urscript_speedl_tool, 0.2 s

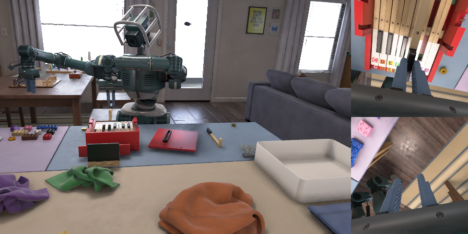R -776 331 1435, 0 100 1, -89 0 47, 28. L -302 347 1274, 1 100 -3, -98 0 -20, 10. Base. Camera 507, 1 30 95, 100 -4 0

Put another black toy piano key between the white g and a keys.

speedl(in_tool([0.000, 0.000, 0.000, 0.00, 0.00, 0.00]), a=5) # right
rq_move(189) # right
speedl(in_tool([-0.012, 0.045, 0.131, 0.00, 0.00, 0.00]), a=5) # left
rq_move(255) # left
set_base([0.000, 0.000, 0.00])
